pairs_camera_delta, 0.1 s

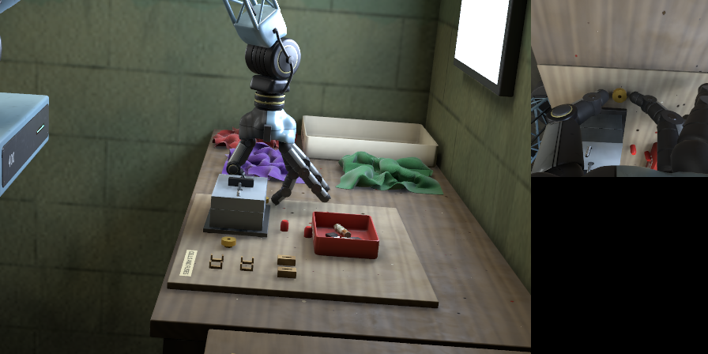R -5 32 1793, -7 96 26, 100 7 1, 35, tips 0 -31 176, 30 125 157, 0 28 178, -30 123 159. Camera 1326, 7 -96 -26

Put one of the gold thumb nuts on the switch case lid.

position x=+0 y=+3 z=+1 rotation rx=+0.0 ry=+0.0 rz=+0.0 grip=+1 index index_x=+0 index_y=+0 index_z=+0 middle middle_x=+0 middle_y=+0 middle_z=+0 ring ring_x=+0 ring_y=+2 ring_z=-2
